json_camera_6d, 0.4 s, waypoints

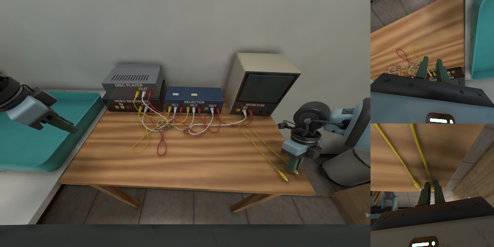R 400 161 456, 14 89 44, 93 -27 25, 10. L -336 10 359, 15 48 86, -82 -43 38, 21. Base. Head 0 49. Camera 480, 0 -66 -75
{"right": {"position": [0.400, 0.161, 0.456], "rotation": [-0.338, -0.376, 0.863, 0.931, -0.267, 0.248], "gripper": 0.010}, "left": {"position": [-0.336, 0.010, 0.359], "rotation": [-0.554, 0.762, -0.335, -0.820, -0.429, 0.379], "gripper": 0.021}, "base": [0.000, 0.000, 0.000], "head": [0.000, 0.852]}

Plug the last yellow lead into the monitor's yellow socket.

{"right": {"position": [0.375, 0.087, 0.456], "rotation": [-0.776, -0.104, 0.622, 0.537, -0.627, 0.564], "gripper": 0.000}, "left": {"position": [-0.336, 0.010, 0.359], "rotation": [-0.557, 0.762, -0.329, -0.818, -0.435, 0.378], "gripper": 0.021}, "base": [0.000, 0.000, 0.000], "head": [-0.004, 0.850]}
